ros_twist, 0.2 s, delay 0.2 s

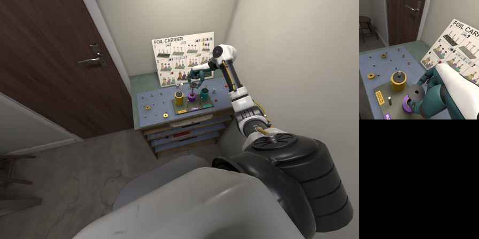R 517 -340 164, -16 34 -93, 91 42 0, 22, tips 15 21 124, 15 72 126, 7 45 63, -10 43 56, -22 42 51. Base. Camera 58 -34 672, 47 -22 -86, -42 -91 0

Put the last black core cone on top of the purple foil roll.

twist: {linear: {x: 0.000, y: 0.002, z: -0.064}, angular: {x: -0.01, y: -0.04, z: 0.00}}
gripper: {position: 0.007}
thumb: {thumb_x: 0.000, thumb_y: 0.000, thumb_z: 0.000}
index: {index_x: 0.000, index_y: 0.000, index_z: 0.000}
middle: {middle_x: 0.000, middle_y: 0.000, middle_z: 0.000}
ring: {ring_x: 0.000, ring_y: 0.000, ring_z: 0.000}
little: {little_x: 0.000, little_y: 0.000, little_z: 0.000}
cmd_vel: {linear: {x: 0.000, y: 0.000}, angular: {z: 0.00}}
